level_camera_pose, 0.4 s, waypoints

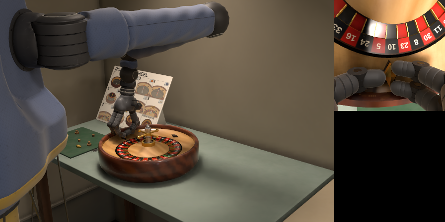R -201 648 1662, -13 98 -13, -69 -19 -70, 7, tips 0 -17 158, 15 12 161, -15 13 161. Base. Camera 716, -1 31 95, 100 3 0
R450662666487598487431481430007t500500500i500500500m500500500 B500500500

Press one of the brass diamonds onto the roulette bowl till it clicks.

R450662665487598487431481430019t500494500i500508500m500509500
